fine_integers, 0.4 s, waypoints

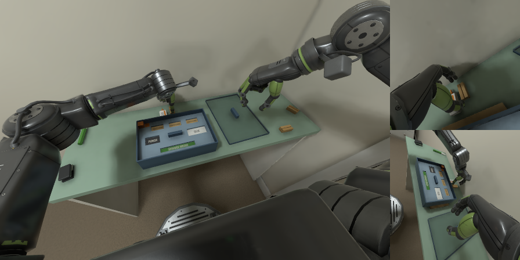R 342 -277 1001, 0 -1 -100, 70 71 -1, 35, tips 15 22 125, 24 72 125, 7 72 125, -10 40 66, -21 39 59. L 584 -38 851, 7 0 -100, -100 -3 -7, 58, tips 15 -11 124, 23 -83 125, 6 -83 126, -10 -40 66, -21 -39 60. Base. Head -15 52. Camera 94 -22 1265, 59 -16 -79, -27 -96 0
34235,-27735,100087,11937,29003,-162,3531,1456,2152,12466,2386,7186,12522,664,7181,12537,-975,3994,6594,-2112,3927,5918,58404,-3765,85085,-22193,21527,-843,5769,1527,-1052,12433,2344,-8318,12511,633,-8324,12566,-966,-4036,6556,-2135,-3886,5951,0,0,0,-2704,9041

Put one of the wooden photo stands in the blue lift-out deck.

34235,-27744,100080,11939,29004,-163,3512,1447,2119,12467,2389,7218,12525,666,7170,12536,-979,3984,6588,-2085,3931,5928,59053,-3667,83137,-22099,21625,-827,5748,1539,-1032,12433,2340,-8322,12508,630,-8328,12562,-970,-4028,6560,-2115,-3889,5956,1,-7,-1,-2700,9040
